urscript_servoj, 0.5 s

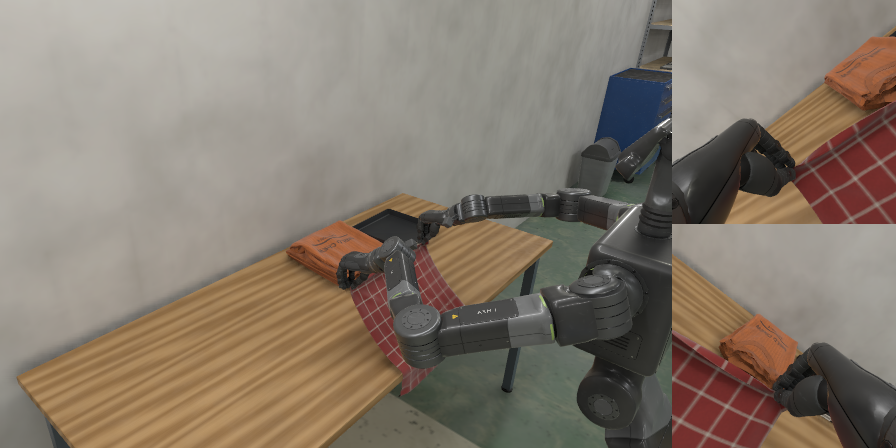R joints 74 39 -80 90 30 -59 65, 638 -180 211, 30 0 -96, 96 -1 30, 0, tips 14 42 124, 21 50 126, 4 48 126, -13 47 121, -28 49 109. L joints 68 37 -72 89 29 -60 59, 639 175 209, 29 0 -96, -96 1 -29, 0, tips 15 -37 125, 21 -51 126, 5 -48 125, -13 -47 121, -28 -49 110. Torso joints 365. Base. Camera -156 1150 992, 60 -68 -43, -75 -67 2
servoj([1.2869, 0.6782, -1.3924, 1.5716, 0.5248, -1.0218, 1.1261]) # right
rq_move(255) # right
set_thumb([0.014, 0.042, 0.124]) # right
set_index([0.021, 0.050, 0.126]) # right
set_middle([0.004, 0.048, 0.126]) # right
set_ring([-0.013, 0.047, 0.121]) # right
set_little([-0.028, 0.049, 0.109]) # right
servoj([1.1946, 0.6510, -1.2562, 1.5603, 0.4997, -1.0500, 1.0230]) # left
rq_move(255) # left
set_thumb([0.015, -0.037, 0.125]) # left
set_index([0.021, -0.051, 0.126]) # left
set_middle([0.005, -0.048, 0.125]) # left
set_ring([-0.013, -0.047, 0.121]) # left
set_little([-0.028, -0.049, 0.110]) # left
set_torso([0.365])
set_base([0.000, 0.000, 0.0000])

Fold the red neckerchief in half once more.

servoj([1.2899, 0.6350, -1.3874, 1.4755, 0.5271, -0.9743, 1.0937]) # right
set_thumb([0.021, 0.080, 0.102]) # right
set_index([0.019, 0.027, 0.114]) # right
set_middle([0.005, 0.036, 0.118]) # right
set_little([-0.028, 0.050, 0.109]) # right
servoj([1.2088, 0.6073, -1.2617, 1.4632, 0.4925, -1.0030, 1.0071]) # left
set_thumb([0.021, -0.076, 0.103]) # left
set_index([0.019, -0.027, 0.113]) # left
set_middle([0.005, -0.037, 0.119]) # left
